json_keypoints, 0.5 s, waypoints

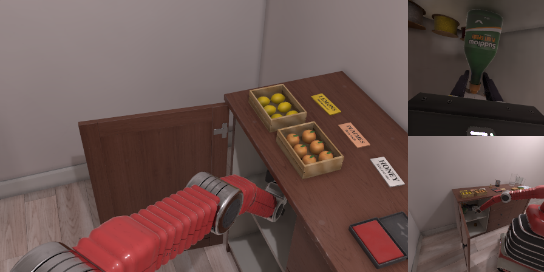R 946 -149 149, 99 -13 -6, 13 99 0, 41. Camera -203 -334 1190, 68 33 -65, 44 -90 0
{"arm": {"points": [827.3, -133.2, 155.5, 942.0, -179.5, 148.9, 950.1, -118.9, 148.9]}}

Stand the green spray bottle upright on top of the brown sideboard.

{"arm": {"points": [827.8, -133.3, 156.7, 945.1, -159.8, 150.0, 947.9, -138.9, 150.1]}}
